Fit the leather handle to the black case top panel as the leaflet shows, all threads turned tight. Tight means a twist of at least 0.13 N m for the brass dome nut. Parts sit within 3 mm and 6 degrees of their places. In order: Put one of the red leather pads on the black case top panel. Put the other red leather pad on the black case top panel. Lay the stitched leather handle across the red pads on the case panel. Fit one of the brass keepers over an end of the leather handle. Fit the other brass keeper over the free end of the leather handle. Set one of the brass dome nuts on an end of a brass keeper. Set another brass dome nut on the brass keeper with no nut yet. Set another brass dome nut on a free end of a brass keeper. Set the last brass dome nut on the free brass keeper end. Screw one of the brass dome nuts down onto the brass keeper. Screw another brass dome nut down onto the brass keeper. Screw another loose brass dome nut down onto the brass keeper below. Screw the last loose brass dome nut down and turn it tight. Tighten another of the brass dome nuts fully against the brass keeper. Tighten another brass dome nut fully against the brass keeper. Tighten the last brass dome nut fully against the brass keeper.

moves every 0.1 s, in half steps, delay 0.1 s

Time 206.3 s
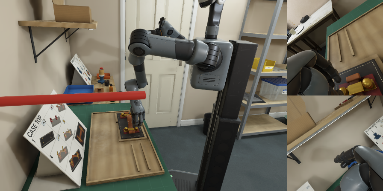C522 R495528545450540423417506556096t517487622i529606623m506607625r482607621e597544626 L496636476500600500451501587014t517468624i525438625m506438624r487460567e498521444

Le500546450
L501502499e502558445
Re500498500 Le506560446
Le511562450
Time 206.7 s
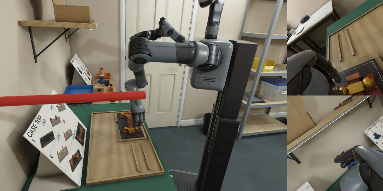C522 R495528545451540423417506556096t517487622i529606623m506607625r482607621e597544626 L496636476500600499451501587014t517468624i525438625m506438624r487460567e499533433

L501502501e515566454
Le518564460
Le521564465
L501500501e523564472
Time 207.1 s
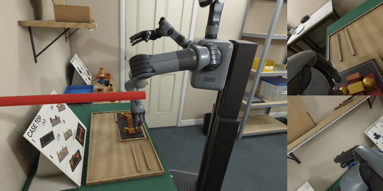C522 R495528545451540423417506556096t517487622i529606623m506607625r482607621e597544626 L496636476500600499451501587014t517468624i525438625m506438624r487460567e503547424

L500494500500494500500e520550478
L499490499500484500500e513526483
L496490499500468500500
L494494500500454503500
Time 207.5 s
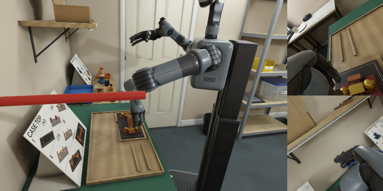C522 R495528545451540423417506556096t517487622i529606623m506607625r482607621e597544626 L496635475500600500443501582014t517468624i525438625m506438624r487460567e506554420

L493496499500438503500
L490498496500424500500
L488498495500416500500
L490500496500412500500e518498463
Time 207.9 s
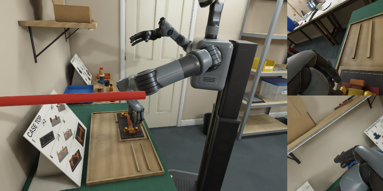C522 R495528545451540423417506556096t517487622i529606623m506607625r482607621e597544626 L494634475500600499410500543014t517468624i525438625m506438624r487460567e509555415

L490500496501408501500e522494455
L490500496501408501500e529492448
L490500496501410501500
L488500495501410501500
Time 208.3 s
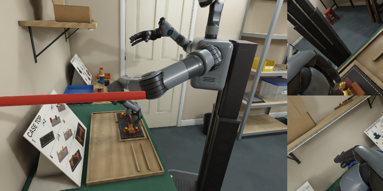C522 R495528545451540423417506556096t517487622i529606623m506607625r482607621e597544626 L491634474500600499403500476014t517468624i525438625m506438624r487460567e515554404

L490502496501410501500
L490502496501408501500e545480443
L490502496501408501500e545472446
L490502496501410501500
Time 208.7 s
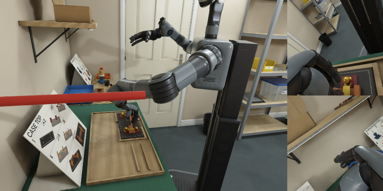C522 R495528545451540423417506556096t517487622i529606623m506607625r482607621e597544626 L488634473500600499442499419014t517468624i525438625m506438624r487460567e524550392

L491504495500410503500
L491504495500412503500
L491502497500416503500
L494502500501422501500e551526474
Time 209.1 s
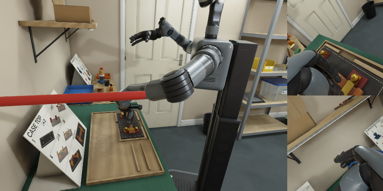C522 R495528545451540423417506556096t517487622i529606623m506607625r482607621e597544626 L486634472500600498506498400014t517468624i525438625m506438624r487460567e533545384

L494502503503424503500e566562476
L496504502500424503500
L494504500499426504500
L490506499500436506500
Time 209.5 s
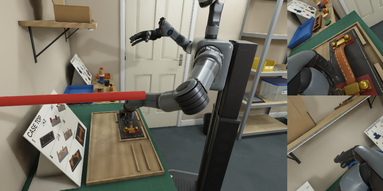C522 R495528545451540423417506556096t517487622i529606623m506607625r482607621e597544626 L484635471502600499560498420014t517468624i525438625m506438624r487460567e546560381

L490512499500452503500
L494522500499476501500
L499522501
L501514501
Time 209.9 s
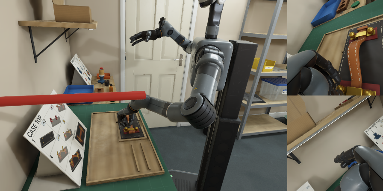C522 R495528545451540423417506556096t517487622i529606623m506607625r482607621e597544626 L482638471501600500581499441014t517468624i525438625m506438624r487460567e550569384

hold
hold
Le507506501
Le519522506
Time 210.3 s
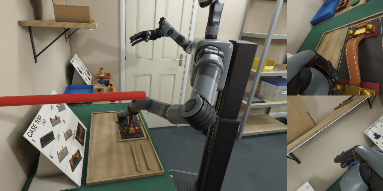C522 R495528545451540423417506556096t517487622i529606623m506607625r482607621e597544626 L483639471500600499580499440014t517468624i525438625m506438625r487460567e551570384

L499500501e532540513
Le539550520
L501498501e543552524
L501498501e544554529
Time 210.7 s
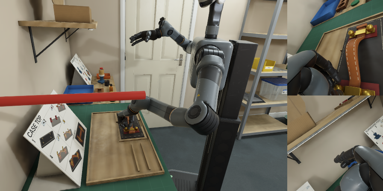C522 R495528545451540423417506556096t517487622i529606623m506607625r482607621e597544626 L482640471500600500580499441014t517468624i525438625m506438625r487460567e559579388

Le534540526
hold
hold
hold
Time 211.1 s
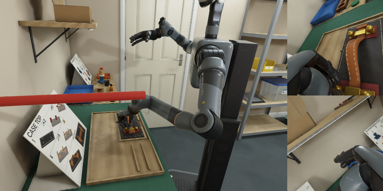C522 R495528545451540423417506556096t517487622i529606623m506607625r482607621e597544626 L483639471500600499580499441014t517468624i525438625m506438625r487460567e563584391

hold
L497506497501506501500t500496500i500504500m500504500
L497510494501514501500t500495500i500505500m500505500
L498508496500530500500t500495500i500505500m500501500
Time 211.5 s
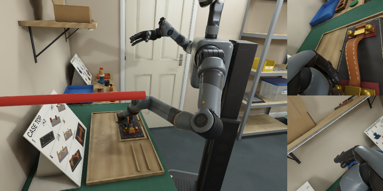C522 R495528545450540423417506556096t517487622i529606624m506607625r482607621e597544626 L482640471499600500577500437010t517466624i525440625m506440625r487460567e562583390

L498506496499550499500t500497499i500501499m500501499
L497506494500572497500t500493497i500503498m500503498r500500498e428428472
L497506494500588497500m500503499r500500497
L495506493500594497500t500494498i500503499
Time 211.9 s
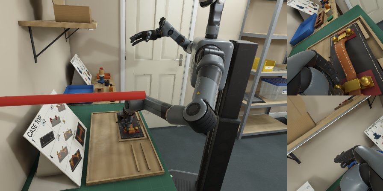C522 R495528545450540423417506556096t517487622i529606624m506607625r482607621e597544626 L482640471500600499536499407009t517465623i525440624m506440624r487460565e547569385

L495504493500596497500r500500498e427476525
L494504495501600499500
L494504497501606499500
L494502497500606497500t499496499i500505499r500499499
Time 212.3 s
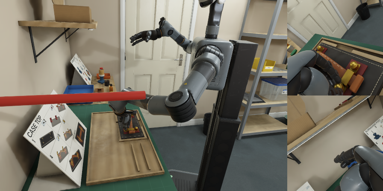C522 R495528545450540423417506556096t517487622i529606624m506607625r482607621e597544626 L481640470499600500462499407008t518464623i525439625m506440625r487460563e532567393

L494502500500606497500
L494502500499608499500
L496502502499606499500
L497502500499588499500
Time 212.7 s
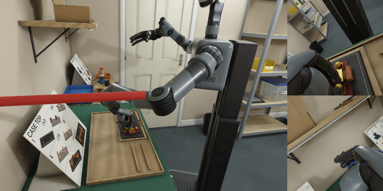C522 R495528545450540423417506556096t517487622i529606623m506607625r482607621e597544626 L481640471500600500407500463008t518464623i525439625m506440625r487459562e519569408

L496502499499566499500
L496502499499538499500
L497502497499514501500
L499502499499504501500t499497499m500504498
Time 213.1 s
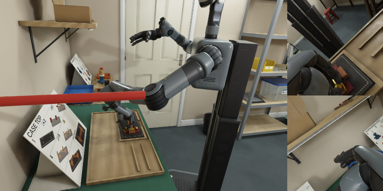C522 R495528545450540423417506556096t517487622i529606623m506607625r482607621e597544626 L481640471500600500400500494008t517464623i525439625m506440625r487459562e515568414

hold
Li500504499m500503499
L499498499500496500500t500499500i500501500m500501500
L500494500500490500500t501500500i500499500m500499500
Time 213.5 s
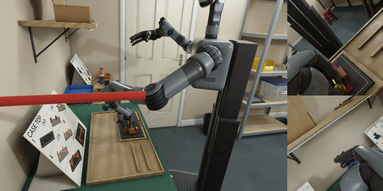C522 R495528545450540423417506556096t517487622i529606623m506607625r482607621e597544626 L481640471500600500400500493008t517464623i525440625m506440625r487459562e515568414

L500496500499472501500t500501500i500498500m500499500e506494481
L501500499499448501500t500502500m500498500
L501502499500424500500
L503500497501404501500
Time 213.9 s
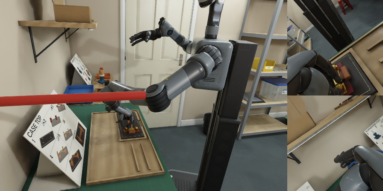C522 R495528545451540423417506556096t517487622i529606623m506607625r482607621e597544626 L481640471500600499410500457011t517466623i525438625m506438625r487459562e519568407

R501500499 L503500497501394501500t500501500r500500501
L503500497501392501500
L504500498501394501500r500501502e570484431
L503502500499394501500
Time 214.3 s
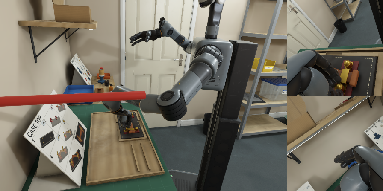C522 R495528545451540423417506556096t517487622i529606623m506607625r482607621e597544626 L481640470500600499469499405013t517466623i525438625m506438625r487459563e533567392

L503502500499398501500
L503500500500406503500
L503500503502410504500e570528480
L503500506502410504500
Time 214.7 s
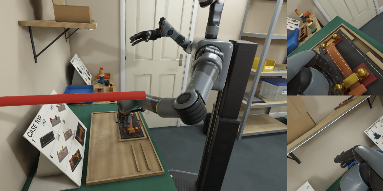C522 R495528545451540423417506556096t517487622i529606623m506607625r482607621e597544626 L482640470501600499540498408013t517466623i525437625m506438625r487460564e547567384

L502500504502418504500i500501500
L501500501500432503500
L501500501499456501500t500501501r500500501
L499500501499480501500
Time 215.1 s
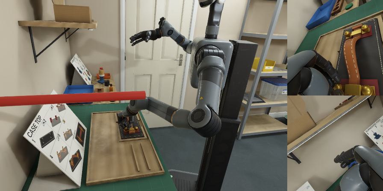C522 R495528545451540423417506556096t517487622i529606623m506607625r482607621e597544626 L482640470501600500579499439013t517467623i525438625m506438625r487460565e560581388

hold
Lr500500501
Lr500500501
Lt500501500r500500501
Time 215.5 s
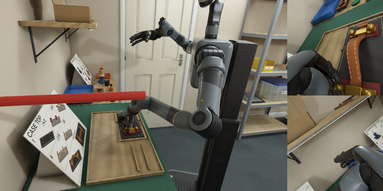C522 R495528545451540423417506556096t517487622i529606623m506607625r482607621e597544626 L482640471500600500581500441013t517468624i525438625m506438625r487460566e561582389

L503500500500502500500t500495500i500505500m500505500r500500501
L500504500500506500500t500494500i499506500m500506500
L499508499500516500500t500494500i500505500m500501500
L500508497500536500500t500497499i500503499m500502499
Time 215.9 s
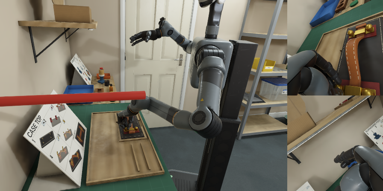C522 R495528545450540423417506556096t517487622i529606623m506607625r482607621e597544626 L482640471500600500577500436008t517465625i524442626m506441625r487460567e559580388

L500508497499556499500t501491497i500504498m500503498r500500499
L498508496500572497500r500500497e428426480
L497508494500582497500e423428492
L497508494500588497500m500504499r500500497e425450510
